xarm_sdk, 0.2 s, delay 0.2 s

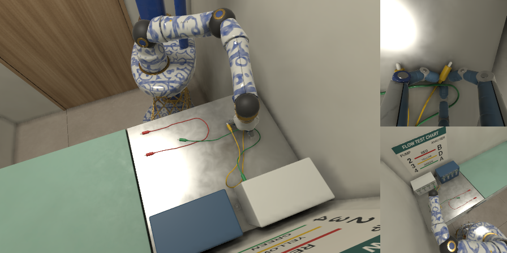R 418 423 2, -18 22 -96, 18 97 19, 20, tips 0 -18 131, 16 9 133, -16 9 133. Base. Camera 761 218 731, -43 -4 -90, -1 100 -4
arm.set_servo_cartesian([418.2, 423.3, 2.1, 168.9, -12.4, 172.0])
arm.set_gripper_position(120)
arm.move_thumb(0.0, -17.7, 130.9)
arm.move_index(15.7, 9.2, 132.8)
arm.move_middle(-15.7, 9.4, 132.7)
base.move(0.0, 0.0, 0.0)

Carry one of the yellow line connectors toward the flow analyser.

arm.set_servo_cartesian([417.9, 424.7, -1.6, 168.4, -12.6, 172.1])
arm.set_gripper_position(85)
arm.move_thumb(0.0, -19.3, 133.1)
arm.move_index(13.3, 8.3, 132.9)
arm.move_middle(-9.0, 5.2, 132.7)
base.move(0.2, 0.1, 0.0)
